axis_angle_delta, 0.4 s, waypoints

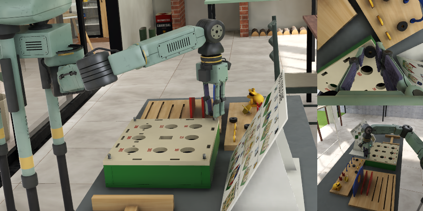R 723 -85 114, 0 0 -100, 84 -55 0, 25. Base. Camera 876 -1640 611, -20 94 -29, 98 18 -7

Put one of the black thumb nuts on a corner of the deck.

position: 0.0 0.0 -0.8; rotation: -0.47 -0.43 -0.77 0.1; gripper: 0.2
base: -0.1 0.0 0.0
